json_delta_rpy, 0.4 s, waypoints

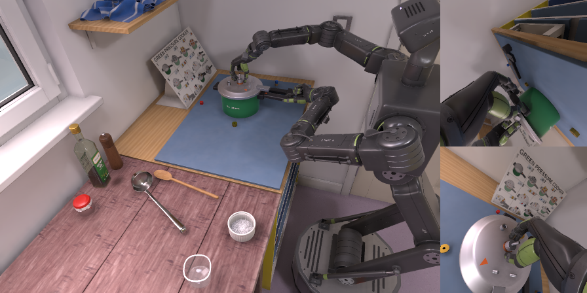R 647 -271 176, -1 -1 -100, 97 -24 0, 33, tips 15 23 125, 24 70 125, 6 70 125, -10 41 63, -21 39 58. L 419 -254 115, 95 2 -30, 7 96 27, 23, tips 15 -27 124, 24 -64 125, 6 -66 125, -10 -43 56, -22 -42 51. Base. Camera 230 899 877, 32 -67 -67, -93 -37 -7

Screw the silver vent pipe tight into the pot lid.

{"right": {"position": {"x": -0.7, "y": 0.4, "z": 0.2}, "rotation": {"roll": 0.4, "pitch": -0.6, "yaw": 41.2}, "thumb": {"thumb_x": 0.2, "thumb_y": -0.5, "thumb_z": 0.0}, "index": {"index_x": 0.3, "index_y": -0.4, "index_z": 0.0}, "middle": {"middle_x": 0.0, "middle_y": -0.1, "middle_z": -0.1}, "ring": {"ring_x": 0.0, "ring_y": 0.0, "ring_z": 2.6}, "little": {"little_x": 0.5, "little_y": 0.2, "little_z": 0.8}}, "left": {"position": {"x": -0.1, "y": 0.1, "z": 0.6}, "rotation": {"roll": -0.1, "pitch": 0.0, "yaw": 0.1}, "grip": 0.09, "thumb": {"thumb_x": -0.1, "thumb_y": -12.8, "thumb_z": -3.9}, "index": {"index_x": -0.8, "index_y": 3.7, "index_z": -1.4}, "middle": {"middle_x": -0.3, "middle_y": 9.7, "middle_z": -3.7}, "ring": {"ring_x": -0.1, "ring_y": -0.2, "ring_z": -0.2}, "little": {"little_x": 0.3, "little_y": 0.0, "little_z": -0.1}}, "base": {"forward": 0.0, "left": 0.1, "turn_left": 0.0}}
